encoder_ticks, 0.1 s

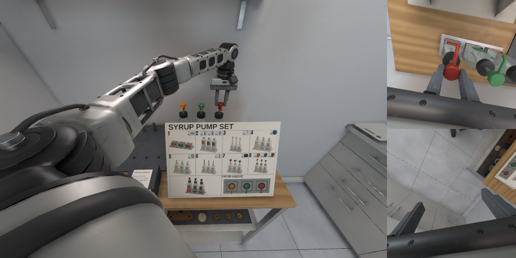R joints -18 132 40 102 -48 94 -145, 371 -284 432, 0 0 -100, 0 100 0, 110. L joints 91 36 -81 45 85 -98 51, 584 353 246, -2 -2 -100, -66 75 0, 29. Torso joints 479. Base. Head 44 40. Camera 101 60 542, 55 54 -64, 70 -71 0
1845,3545,2500,3212,1499,3123,401,110,3084,2459,1124,2565,3016,931,2624,29,479,0,0,2048,2554,2498

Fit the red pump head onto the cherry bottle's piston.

1845,3545,2500,3213,1499,3123,401,110,3076,2456,1126,2558,3017,935,2619,23,479,0,0,2048,2552,2498
